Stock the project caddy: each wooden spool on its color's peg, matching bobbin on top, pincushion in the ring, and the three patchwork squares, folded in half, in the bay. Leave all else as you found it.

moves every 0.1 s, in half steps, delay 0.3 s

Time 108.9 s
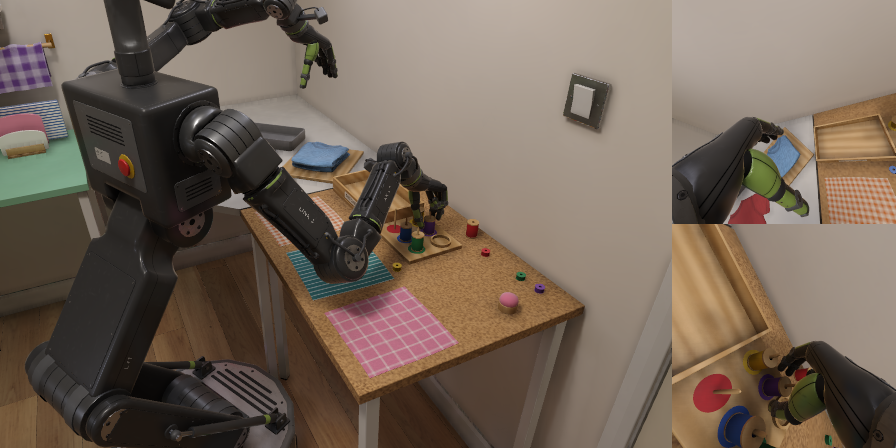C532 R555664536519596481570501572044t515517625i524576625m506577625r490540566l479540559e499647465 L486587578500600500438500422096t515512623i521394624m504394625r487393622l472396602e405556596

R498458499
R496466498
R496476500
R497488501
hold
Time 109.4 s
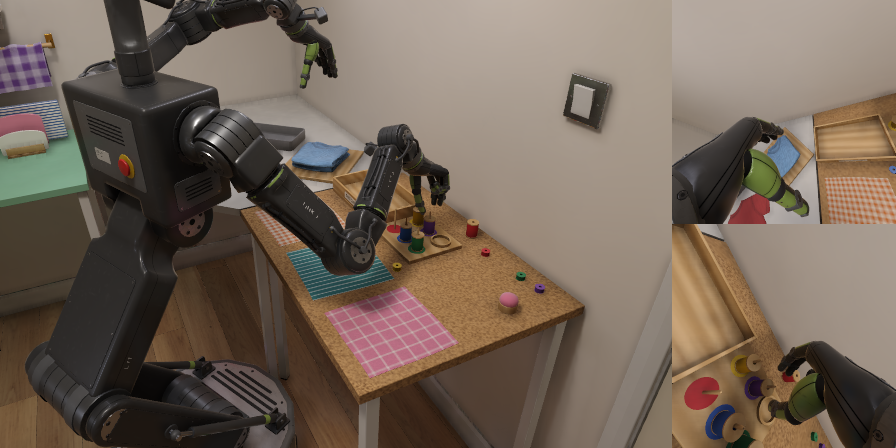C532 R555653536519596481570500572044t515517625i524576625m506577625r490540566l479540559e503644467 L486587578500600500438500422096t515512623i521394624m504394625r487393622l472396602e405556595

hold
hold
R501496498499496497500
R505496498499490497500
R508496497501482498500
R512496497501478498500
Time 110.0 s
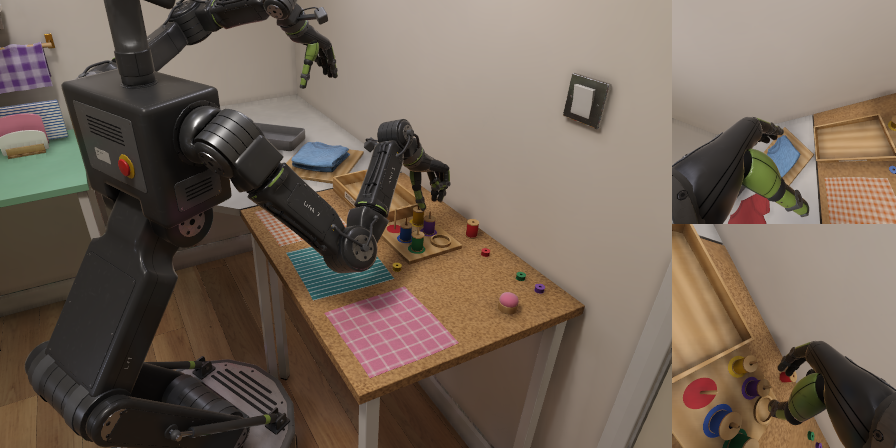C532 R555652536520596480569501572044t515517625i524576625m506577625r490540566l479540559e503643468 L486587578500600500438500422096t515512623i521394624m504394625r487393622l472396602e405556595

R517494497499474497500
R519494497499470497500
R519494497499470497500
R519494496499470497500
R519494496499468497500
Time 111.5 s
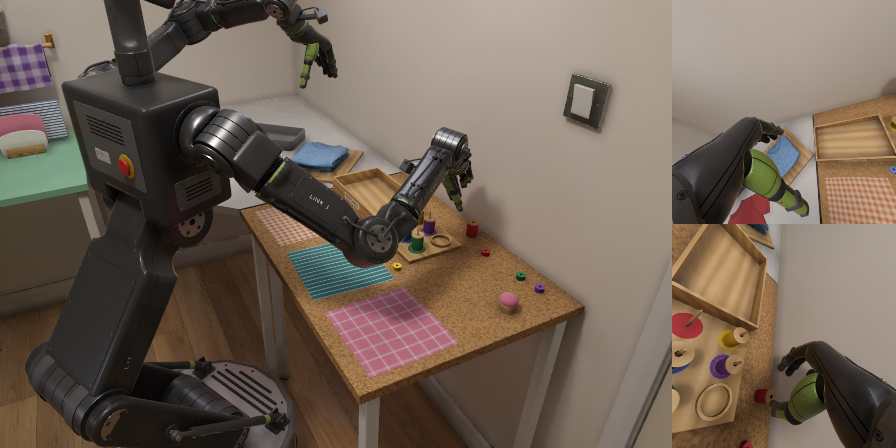C532 R574653535535594501498500600044t515517625i524576625m506577625r490540566l479540559e514631459 L486587578500600500438500422096t515512623i521394624m504394625r487393622l472396602e405556596

R518510499501486498500
R509504500
hold
hold
R496496498
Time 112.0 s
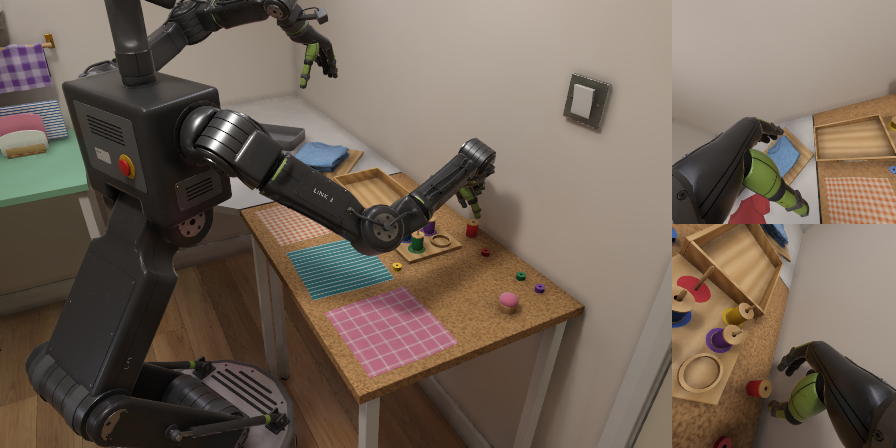C532 R583657535536593508479500598044t515517625i524576625m506577625r490540566l479540559e516628464 L486587578500600500438500422096t515512623i521394624m504394625r487393622l472396602e405556596

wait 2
R498502499
R499510497
R499518497
R498520499
R498524499
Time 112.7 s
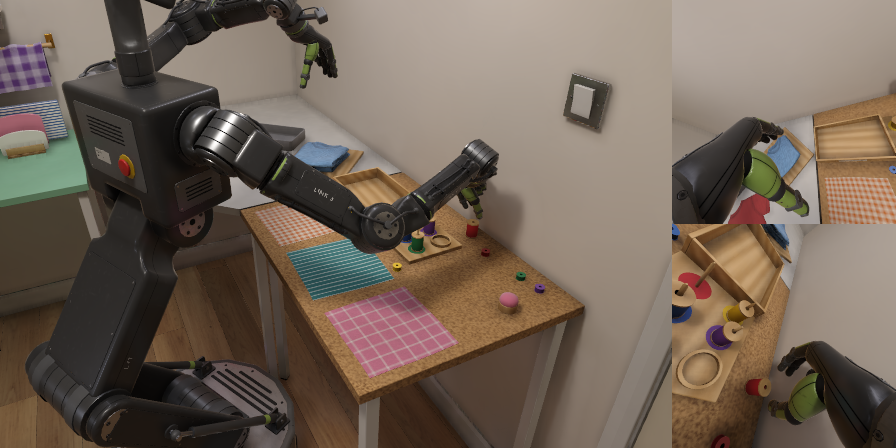C532 R583658535537593508480500598044t515517625i524576625m506577625r490540566l479540559e516628464 L486587578500600500438500422096t515512623i521394624m504394625r487393622l472396602e405556596

R498526499
R496524498
R496522498
R498518499
R498512499
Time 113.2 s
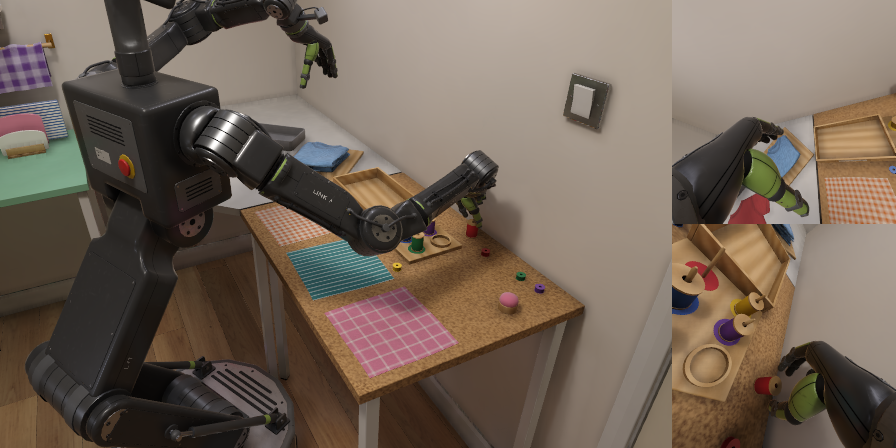C532 R583665535536593508480500598044t515517625i524576625m506577625r490540566l479540559e514630464 L486587578500600500438500422096t515512623i521394624m504394625r487393622l472396602e405556596

R496504498
hold
hold
hold
hold
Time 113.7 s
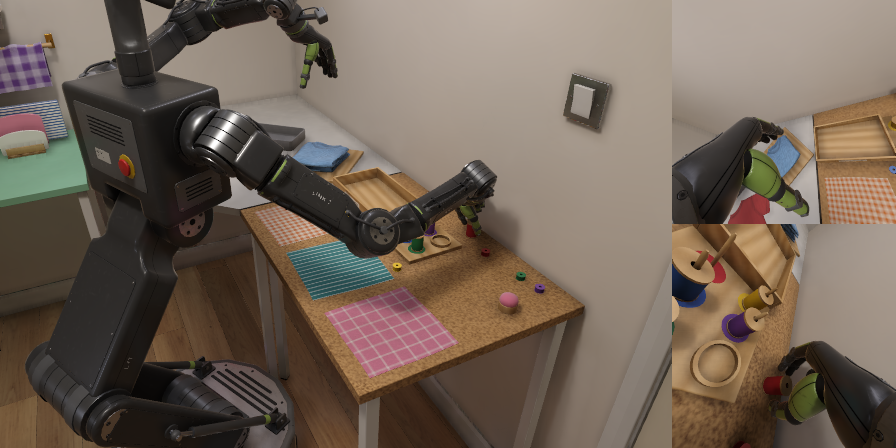C532 R583669535536593508480500598044t515517625i524576625m506577625r490540566l479540559e514631464 L486587578500600500438500422096t515512623i521394624m504394625r487393622l472396602e405556596

R497496501t500506500i500495500m500495500
R497496503499500497500
Rt500506500i500495500m500495500
Rt500506500i500495500m500495500
Rt500505499i500495500m500495500
Rt500506499i500495500m500495500
Rt500505500i500495500m500495500
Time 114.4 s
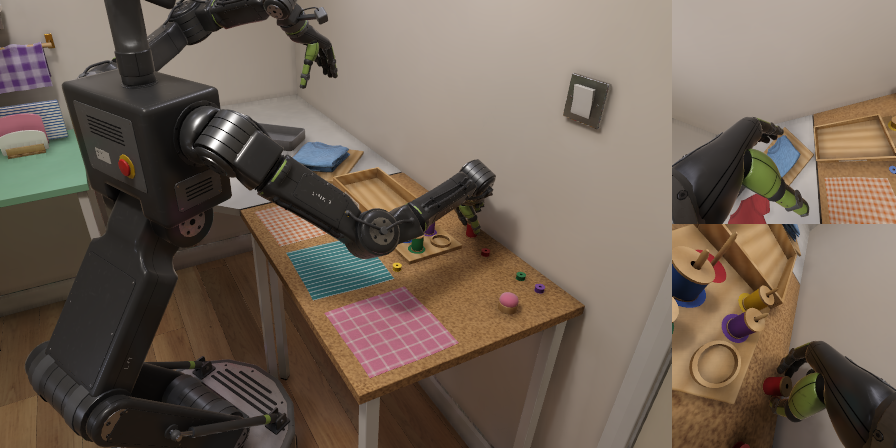C532 R583669535538592507480501598033t515523625i524571625m506572625r490540566l479540559e514632464 L486587578500600500438500422096t515512623i521394624m504394625r487393622l472396602e405556596

Rt500499500i499495500m501500500
Rt500503499i499498499m500498499
Rt501509498i499498499m500497499r500500498l500500498
Rt501512497m499496498r500500497
Rt501508498l501500497
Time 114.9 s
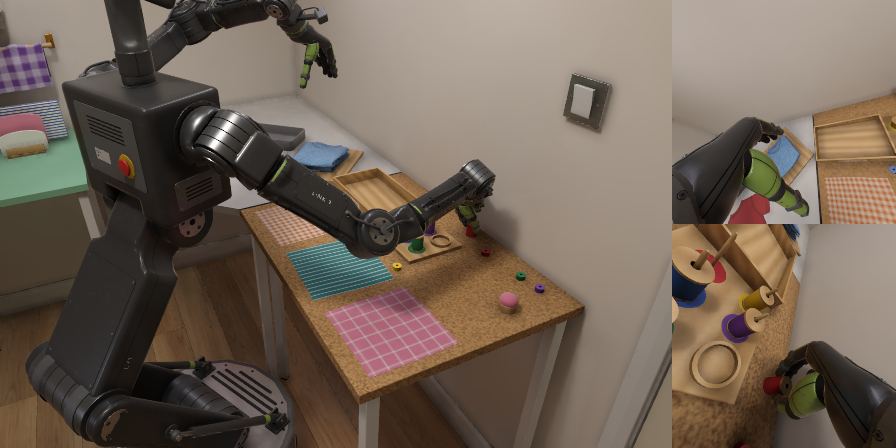C532 R583669535537592507480501598025t515526625i524565626m507567626r490540566l479540559e514632464 L486587578500600500438500422096t515512623i521394624m504394625r487393622l472396602e405556596

Ri500497499m500495498r500500497
Ri500496499r500500497l501501498
Rl500500498
Rm500495499r500500497l500500498
R496494498
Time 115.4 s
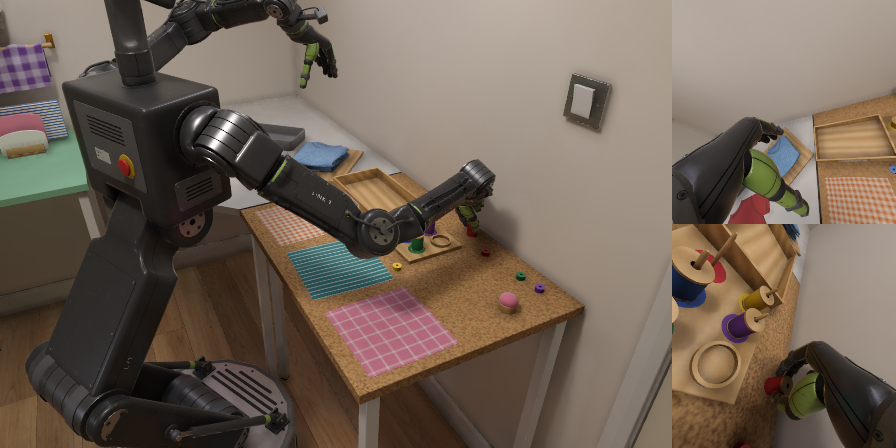C532 R583669535537592507480501598023t516528624i524565625m506567625r490540563l479540556e514632464 L486587578500600500438500422096t515512623i521394624m504394625r487393622l472396602e405556596

R495482498i499498500r500500497l500501498
R495466498502500501500
R494448495
R489436495500502500500t499508498i500497499r500501499l500501498
R484436497499508502500
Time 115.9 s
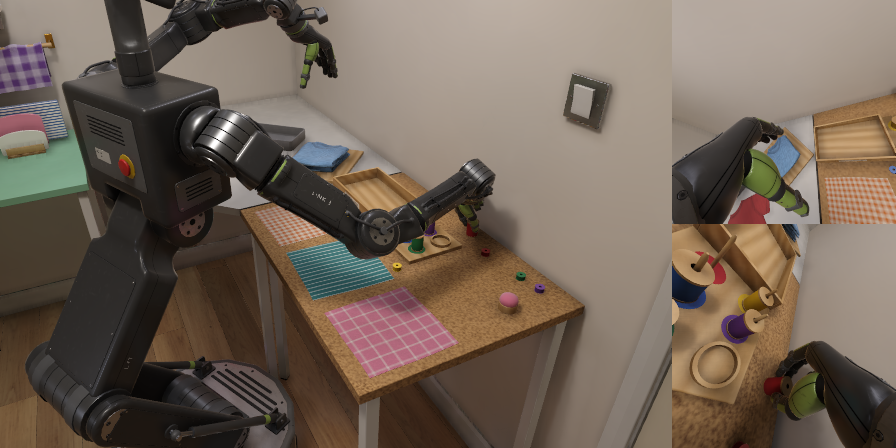C532 R583667535537592507480500598023t516528624i524565625m506567625r490540559l479540553e514631463 L486587578500600500438500422096t515512623i521394624m504394625r487393622l472396602e405556596

R478442499499516502500
R472452503500524500500r499501499
R468464503500530500500
R467470505500532500500t500509498m500494498r499501499
R467472505500534500500t500510498i499497499r500502499
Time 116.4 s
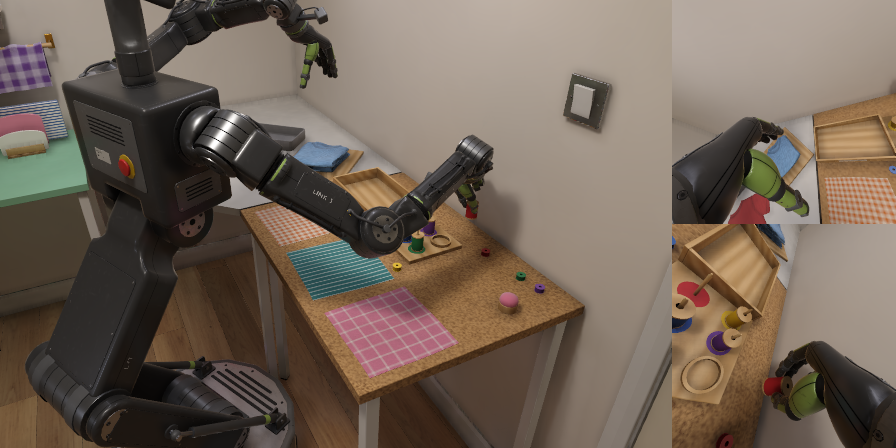C532 R579652534537593504488500599022t515528624i524564625m506567625r491541557l478542551e515629459 L486587578500600500438500422096t515512623i521394624m504394625r487393622l472396602e405556596

R467478505500534500500t501511497i499496499m499493497
R467484505500532500500
R467492505500532500500
R466496507500534500500m500494498
R469498506500534500500e485522524
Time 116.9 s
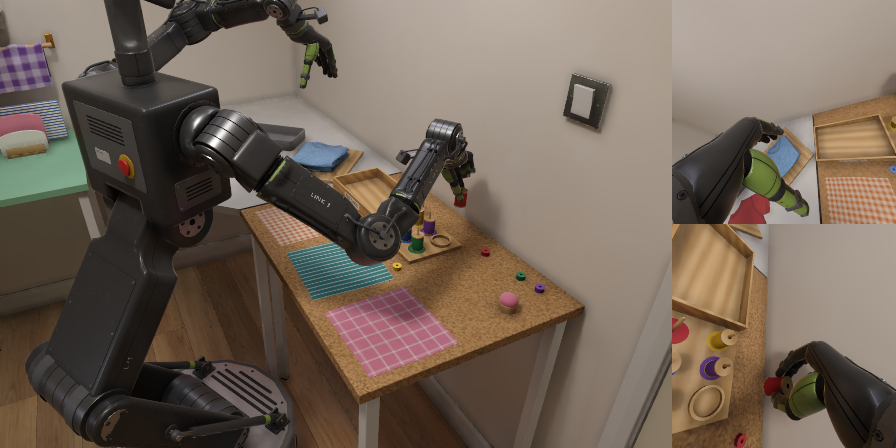C532 R571645535537593493519500598022t515529624i524564625m506567625r490543556l478542551e513632458 L486587578500600500438500422096t515512623i521394624m504394625r487393622l472396602e405556596

R469498506500532500500
R469500506500532500500t499509498i500497499
R469498506500534500500t499510498i500496499
R469498506500534500500
R469498506498532499500t500511497
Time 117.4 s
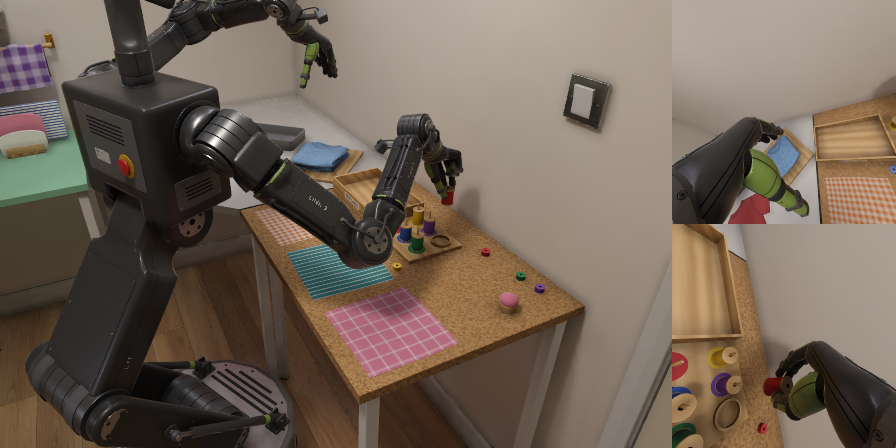C532 R563645536532593483548499588022t515529624i524564625m506567625r490543556l478542551e509637463 L486587578500600500438500422096t515512623i521394624m504394625r487393622l472396602e405556596

R469500506498532499500t500509498i499498500
R467500505500532500500t500508498m500495499
R467498505500532500500
R469498506500534500500t500507498
R469498506500534500500m500494498
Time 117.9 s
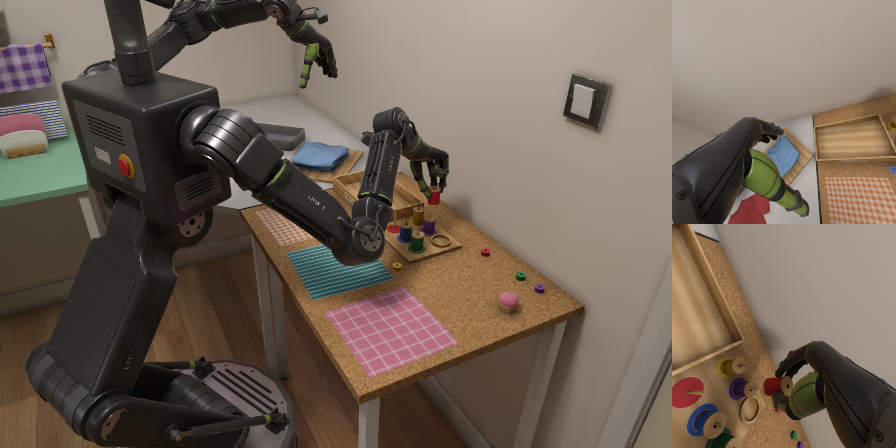C532 R555646537525593474573499569022t514529624i524564625m506567625r490543556l478542551e506640472 L486587578500600500438500422096t515512623i521394624m504394625r487393622l472396602e405556596

R469498506500532500500
R471498507500530500500
R473498508500530500500e441530572
R472500505499530502500e407542596
R466504502497532501500e406530589
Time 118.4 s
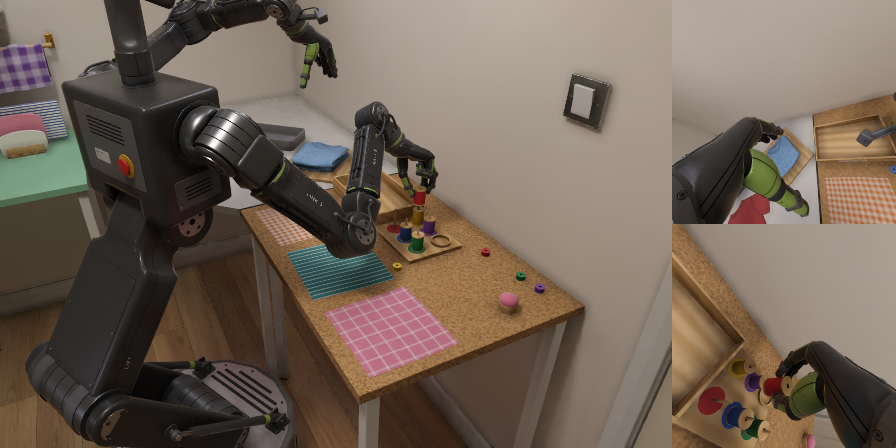C532 R546646539516594468590499543022t514528624i524564625m506567626r490543556l478542551e503642482 L486587578500600500438500422096t515512623i521394624m504394625r487393622l472396602e405556595

R469500501496528498500t500510498i500497499m500494498e428514569
R471502502498524499500t500511498m500493498e444506552
R475506502498516499500m500493497e457504533
R475506502498508499500t500507498i500498499m500494498e468504518
R482504501e482504507
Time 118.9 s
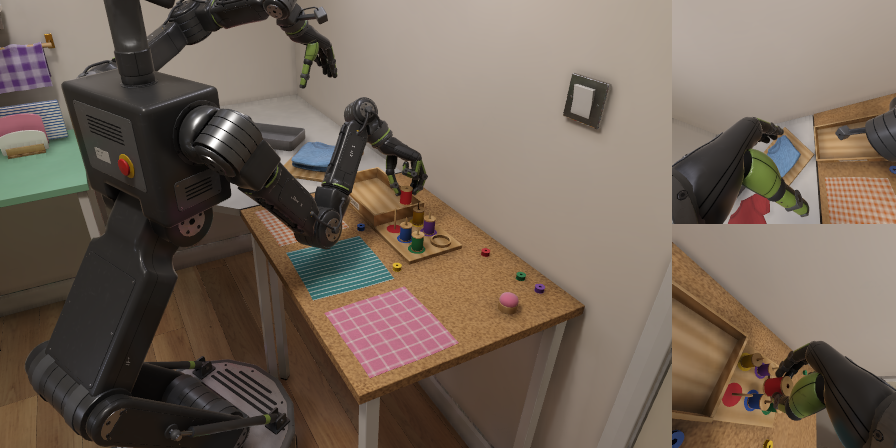C532 R539647540506594465599500516022t514528624i524564625m506567626r490543556l478542551e482649502 L485587578500600500438500422096t515512623i521394624m504394625r487393622l472396602e405556595

hold
Ri499499500m500495498
hold
R498498499
hold
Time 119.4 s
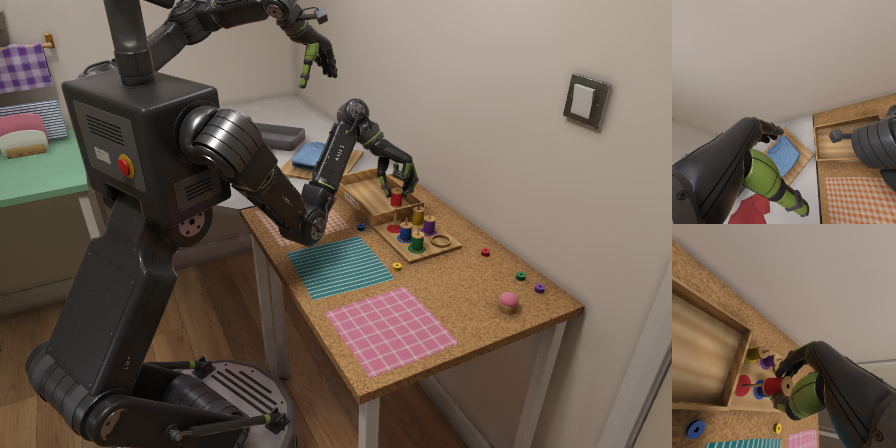C532 R535648540504593464599500510022t514528624i524564625m506567625r490543556l478542551e477650504 L486587578500600500438500422096t515512623i521394624m504394625r487393622l472396602e405556595

hold
hold
R497500501503500499500
R497504503506500496500
hold
R496500500
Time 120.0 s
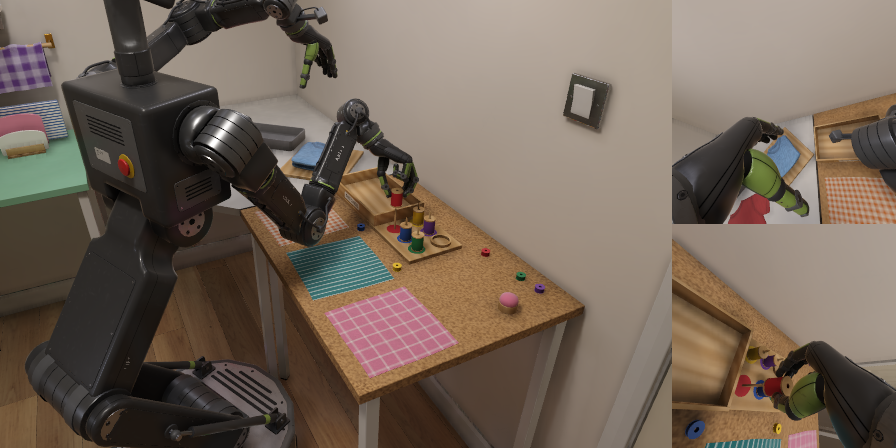C532 R535648540504594465599499511022t514528624i524564625m506567625r490543556l478542551e477650504 L486587578500600500438500422096t515512623i521394624m504394625r487393622l472396602e405556595

R497502501
R498506499
R498508499
R498508499
R498508499
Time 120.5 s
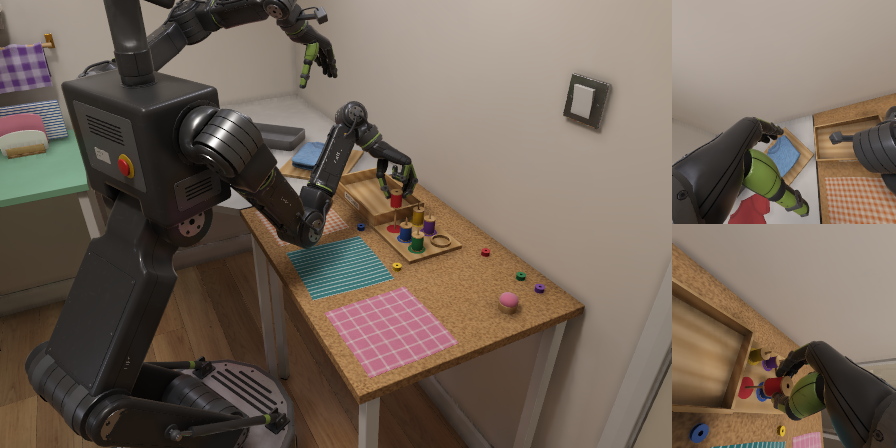C532 R534650541505594467599498511022t514528624i524564625m506567625r490543556l478542551e476651503 L486587578500600500438500422096t515512623i521394624m504394625r487393622l472396602e405556595

R498508499
R498508499501500498500
R496508498
R496508498
R498508499
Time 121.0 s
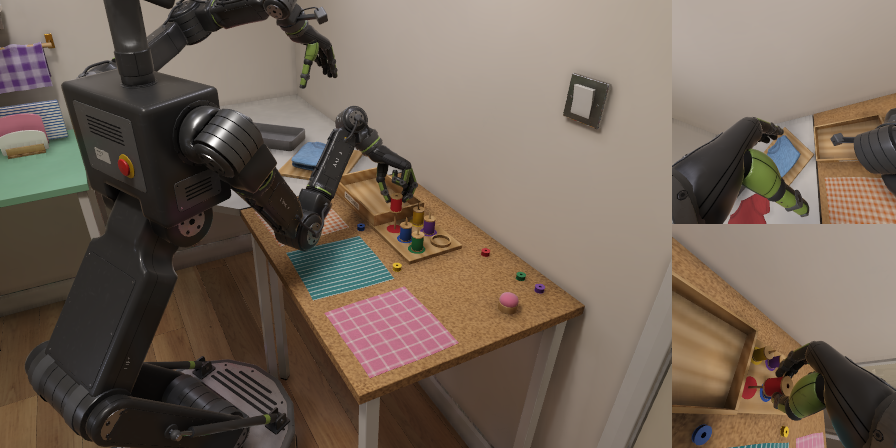C532 R535653541506594467599498511022t514528624i524564625m506567625r490543556l478542551e474652502 L486587578500600500438500422096t515512623i521394624m504394625r487393622l472396602e405556595

R498508499
R498508499
R498508499
R498508499
R498510499
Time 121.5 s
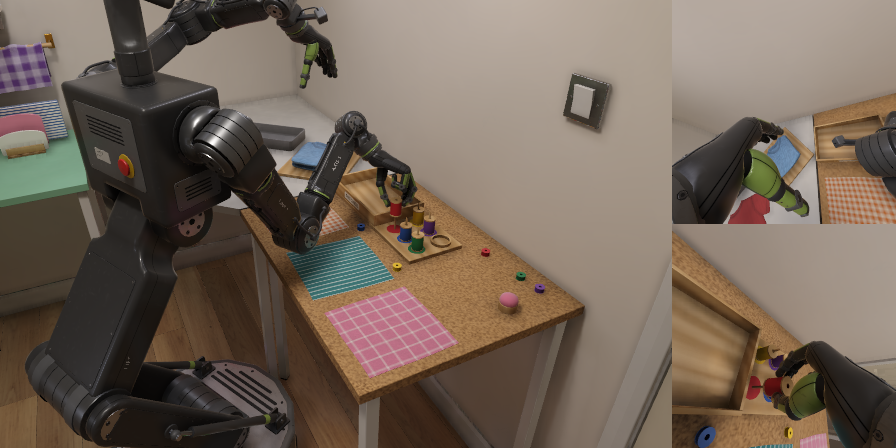C532 R534656541506594467599497511022t514528624i524564625m506567625r490543556l478542551e473653501 L486587578500600500438500422096t515512623i521394624m504394625r487393622l472396602e405556595

R498510499
R498508499
R498506499
R498508499
R498508499
